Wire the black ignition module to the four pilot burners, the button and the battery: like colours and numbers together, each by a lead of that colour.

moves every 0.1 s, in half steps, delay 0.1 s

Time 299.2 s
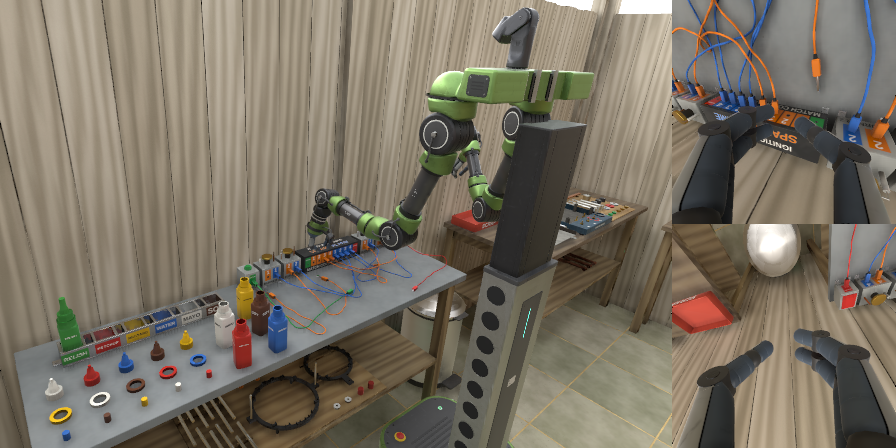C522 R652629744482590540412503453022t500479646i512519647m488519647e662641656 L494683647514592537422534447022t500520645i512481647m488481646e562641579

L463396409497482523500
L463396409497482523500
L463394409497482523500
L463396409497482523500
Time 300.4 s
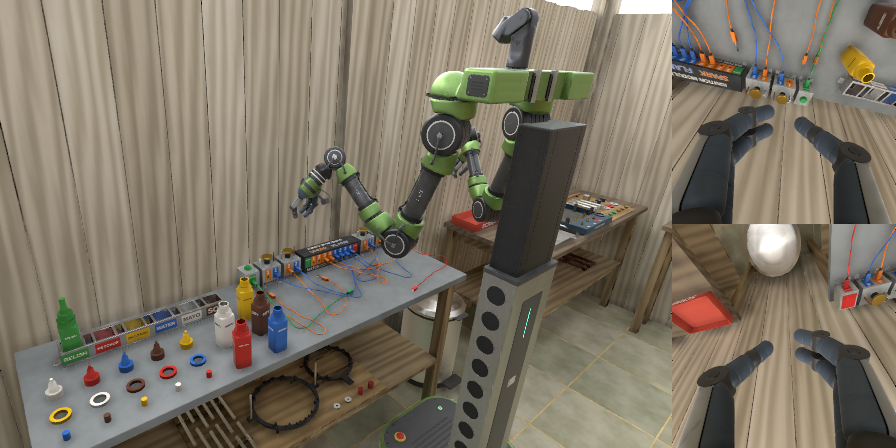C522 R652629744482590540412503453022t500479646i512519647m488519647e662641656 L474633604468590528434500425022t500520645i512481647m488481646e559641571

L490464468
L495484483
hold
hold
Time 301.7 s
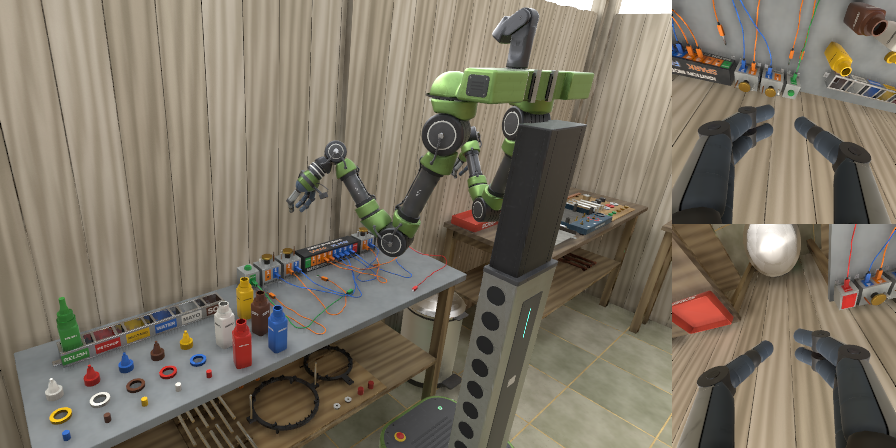C522 R652629744482590540412503453022t500479646i512519647m488519647e662641656 L473629600465590526436497423022t500520645i512481647m488481646e558641572

B502482500
L506496502499500502500 B502476500
B501481500
hold
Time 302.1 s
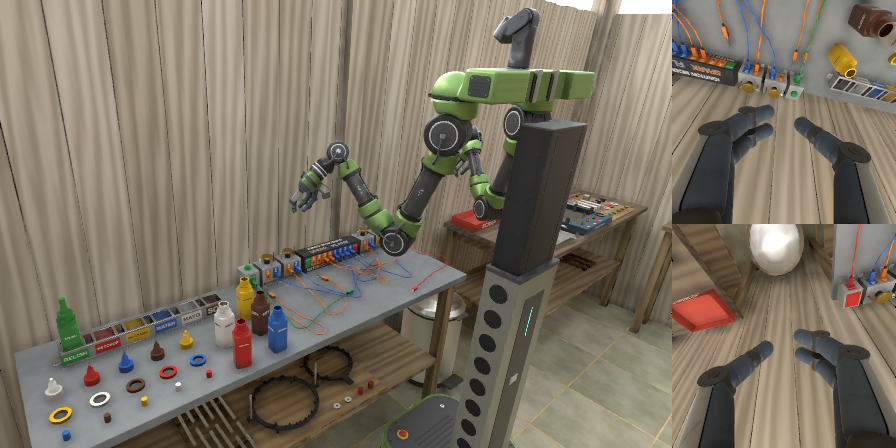C522 R658629750482590540412503453022t500479646i512519647m488519647e667641661 L479628606464590526436497423022t500520645i512481647m488481646e563641577

hold
hold
hold
hold
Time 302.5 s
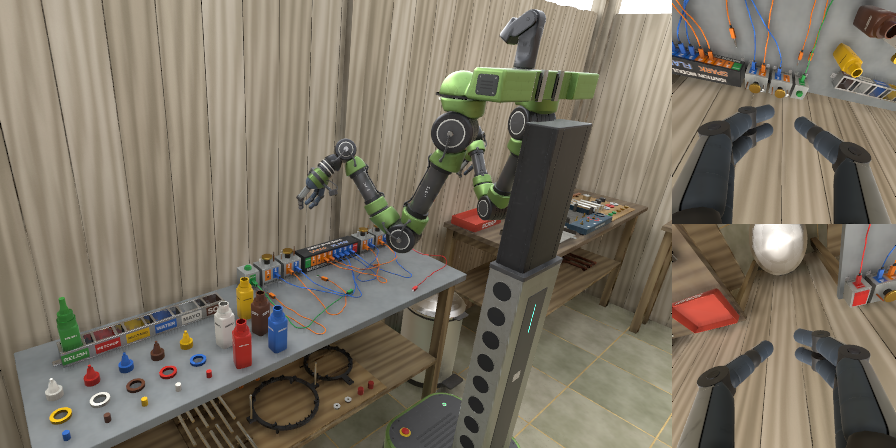C522 R658628750482590540412503453022t500479646i512519647m488519647e667641661 L479629605465590526436497423022t500520645i512481647m488481646e563641577

hold
hold
hold
hold
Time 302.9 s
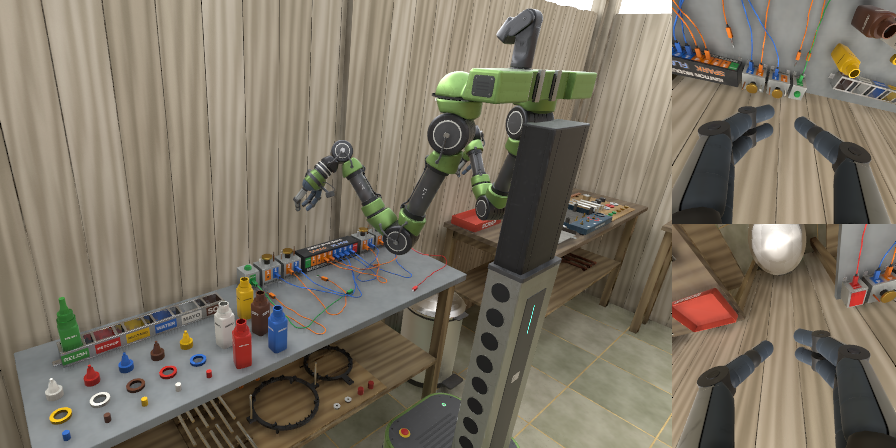C522 R658629750482590540412503453022t500479646i512519647m488519647e668641661 L479628606464590526436497423022t500520645i512481647m488481646e563641577

hold
hold
hold
R501500498 L501500498
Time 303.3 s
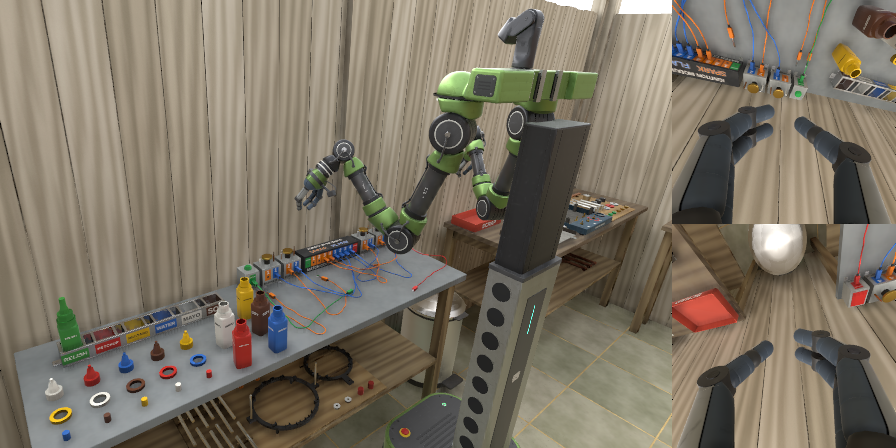C522 R657628750482590540412503453022t500479646i512519647m488519647e668641661 L479629605465590526436497423022t500520645i512481647m488481646e564641577

R503510500e499510502 L503508500e499510502
R503526500e499526502 L503524500e499526502
R503544500e500542500 L503544500e500542500
R501556498e501552496 L501556498e504552498
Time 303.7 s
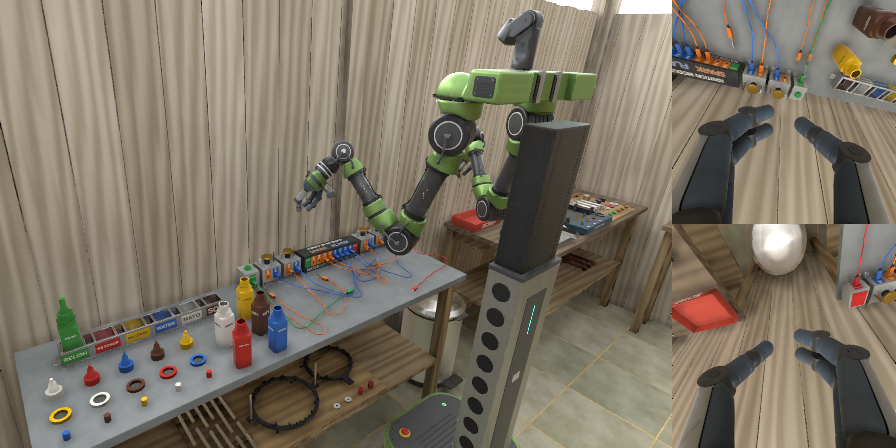C522 R658631750482590540412503453022t500479646i512519647m488519647e668645661 L479631606464590526436497423022t500520645i512481647m488481646e564645577

R501560498e502554494 L501560498e505554497
R501554496e500552497 L503554497e503552500
R503540497e498548506 L503540497e495548503
R503522497e497532510 L503522497e491532505
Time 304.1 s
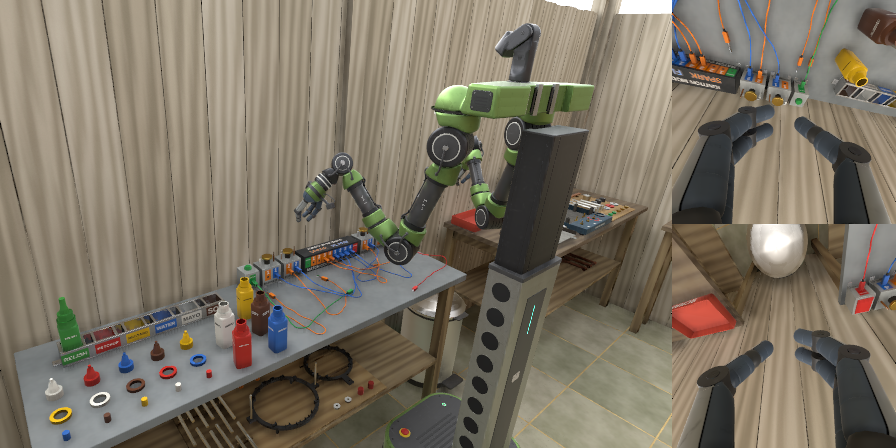C522 R658642750482590540412503453022t500479646i512519647m488519647e668654660 L479642606465590526436497423022t500520645i512481647m488481646e564654577

hold
hold
hold
hold
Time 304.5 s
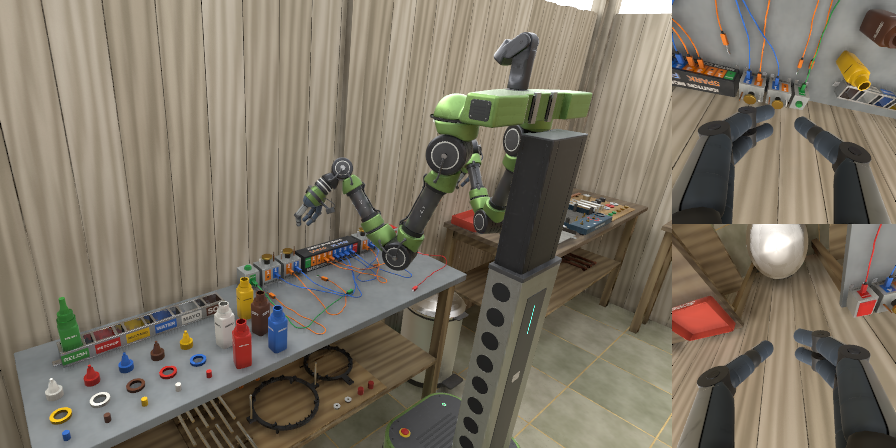C522 R658643750482590540412503453022t500479646i512519647m488519647e668656661 L479643606464590526436497423022t500520645i512481647m488481646e563656577

R487510484498488499500
R471520472496474499500
R457530460494462498500
R452534454494458498500
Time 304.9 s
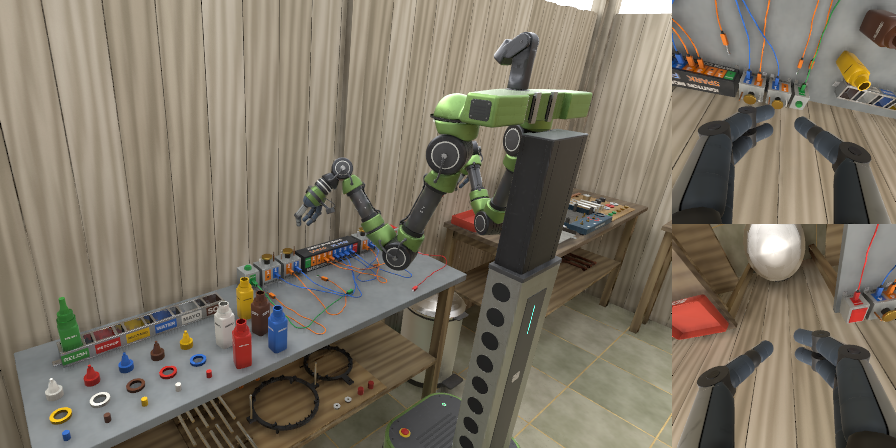C522 R654646746478591536418502443022t500479646i512519647m488519647e668657657 L479643606464590526436497423022t500520645i512481647m488481646e564656577

R448536450493454497500
R448536450493454497500
R448538447494454495500
R449538446494454495500
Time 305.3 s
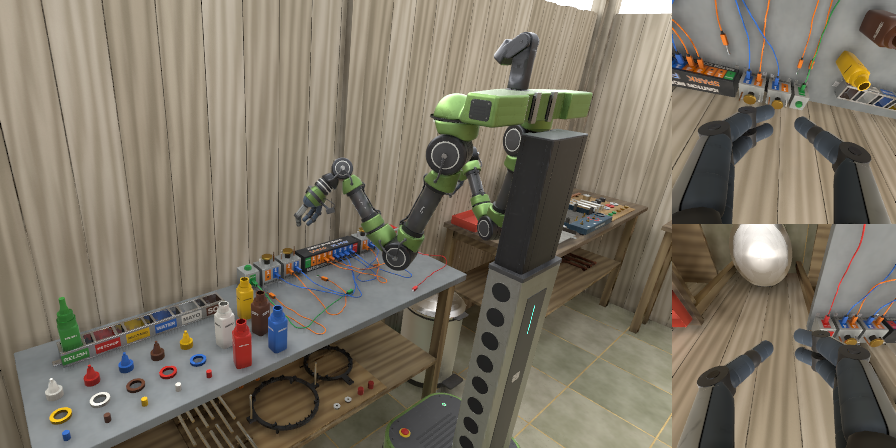C522 R644653737472593525437501423022t500479646i512519647m488519647e669659649 L479643605464590526436497423022t500520645i512481647m488481646e564656577

R448538443494454495500
R450536441494454495500
R449538438494454495500
R449538436495454493500
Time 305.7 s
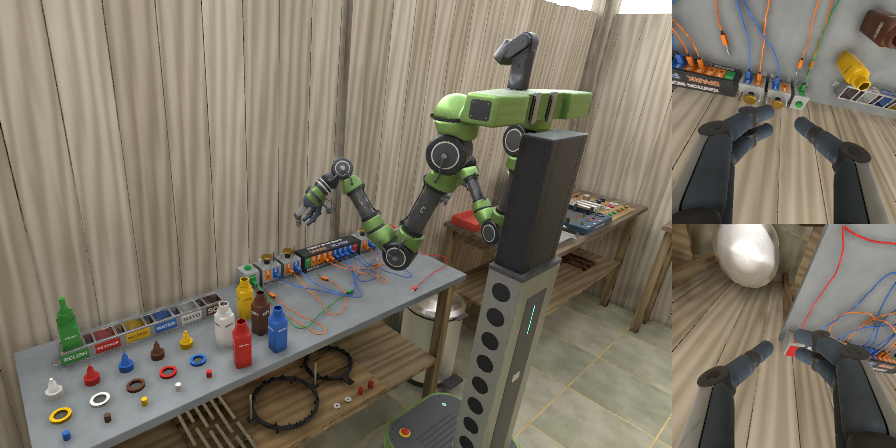C522 R635660727470595513461500408022t500479646i512519647m488519647e672660641 L479643605464590526436497423022t500520645i512481647m488481646e564656577

R449538430497454495500
R448538427497454495500
R451538421497454495500
R450538418498454493500
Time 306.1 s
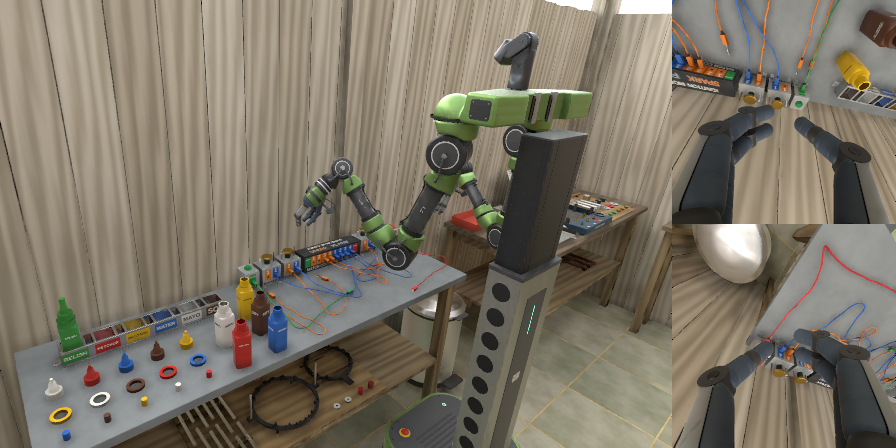C522 R625667714472596503488499401022t500479646i512519647m488519647e675660633 L479644605464590526436497423022t500520645i512481647m488481646e564656577

R451538411498454493500
R452538407498454493500
R454538398498454493500
R454538391499454492500
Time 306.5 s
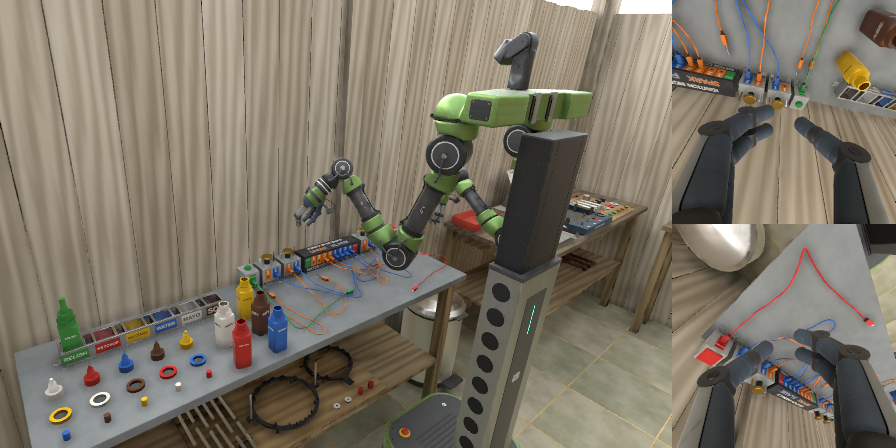C522 R616674698478597495516498401022t500479646i512519647m488519647e682660626 L479644605465590526436497423022t500520645i512481647m488481646e564656577

R454538383501454493500
R454540375501454493500
R456540369501454493500
R456540367501454493500
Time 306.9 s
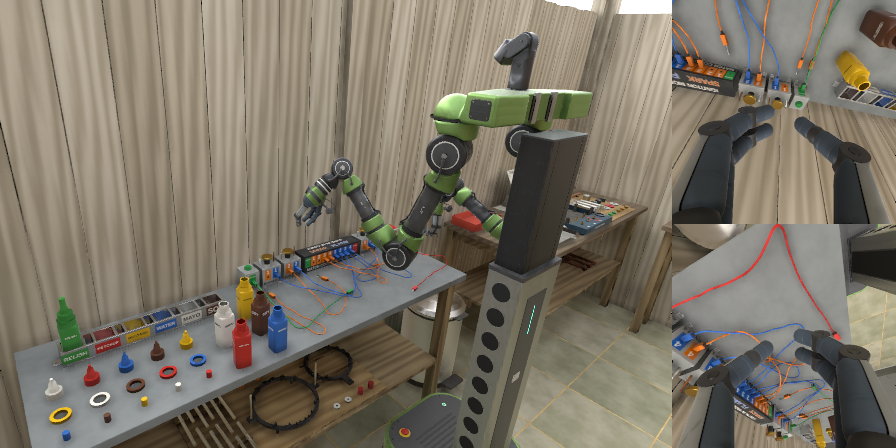C522 R607682674486599490545497411022t500479646i512519647m488519647e691658623 L479644605465590526436497423022t500520645i512481647m488481646e564656577

R456540367501454493500
R456540367501454493500
R456542367502454494500
R458546371502454494500
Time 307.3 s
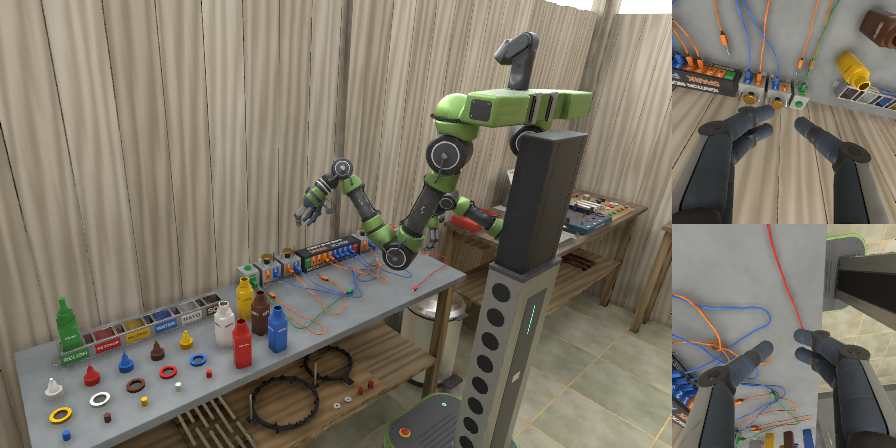C522 R601688653493599489566496425022t500479646i512519647m488519647e697657629 L479644605464590526436497423022t500520645i512481647m488481646e563656577

R464560389501458496500
R472574413501462496500
R483574448501474498500
R493562477500484500500 L503498500
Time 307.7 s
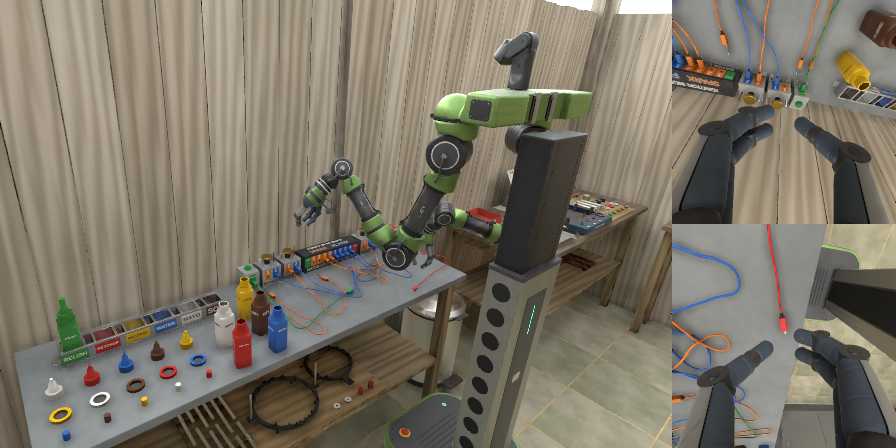C522 R595700637499600490581495442022t500479646i512519647m488519647e695658634 L479644605465590526436497423022t500520645i512481647m488481646e563656577

R499538494
hold
hold
R501498498500500500500
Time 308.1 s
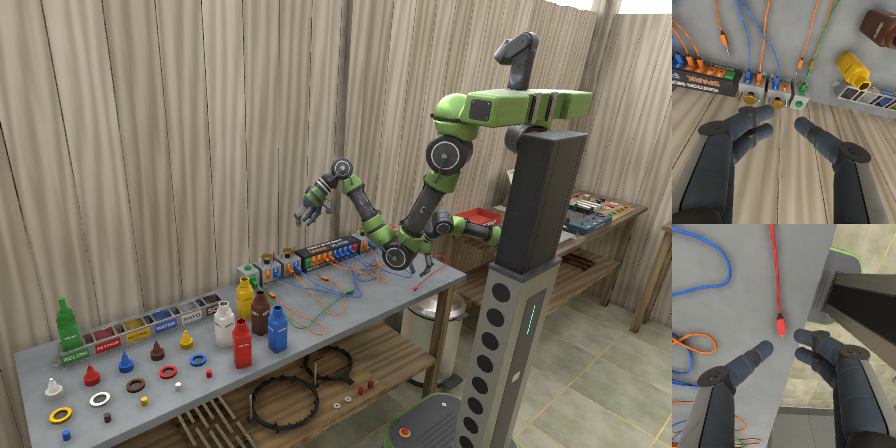C522 R595705636499599490583495444022t500479646i512519647m488519647e696658634 L479644606465590526436497423022t500520645i512481647m488481646e563656577

R501498498
hold
R503502500
R500516500
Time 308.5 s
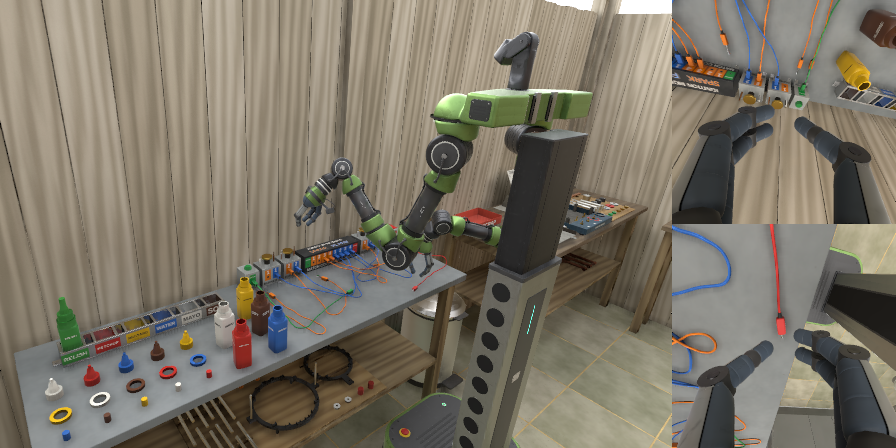C522 R595705636499599490583495445022t500479646i512519647m488519647e696658635 L479644605465590526436497423022t500520645i512481647m488481646e563656577

R500532500
R498550499
R498558499
R498558499
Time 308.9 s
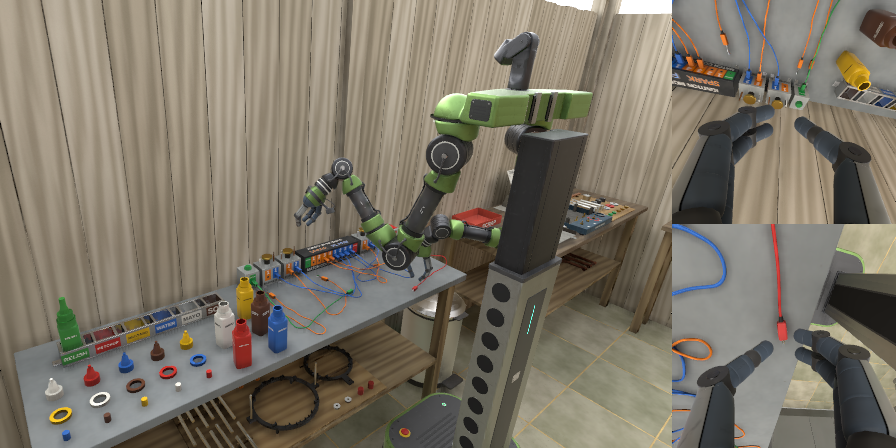C522 R594712636500599490583495445022t500479646i512519647m488519647e695658634 L479644605465590526436497423022t500520645i512481647m488481646e563656577

R500552500
R501544498
R503536500
R503522500
